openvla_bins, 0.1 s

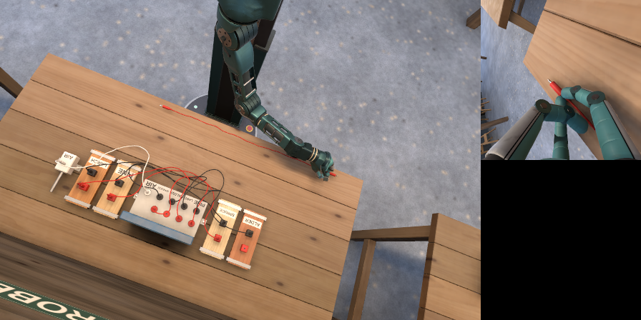R 395 54 1291, 53 45 72, -78 -7 62, 16, tips 0 29 107, 8 5 150, -8 5 150. Base. Camera 1194, 16 -27 -95

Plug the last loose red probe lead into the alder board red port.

128 128 128 128 128 128 1 128 128 128 128 128 128 128 128 128 128 128 128
